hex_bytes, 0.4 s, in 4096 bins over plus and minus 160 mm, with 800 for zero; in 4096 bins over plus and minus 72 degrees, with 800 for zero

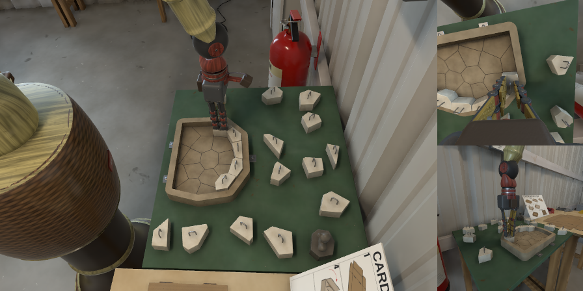R -59 717 632, 0 100 0, 19 0 98, 18. Base. Camera 780, -7 80 60, 100 9 0

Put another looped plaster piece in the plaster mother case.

8097DB6D6804803848DD1800800800
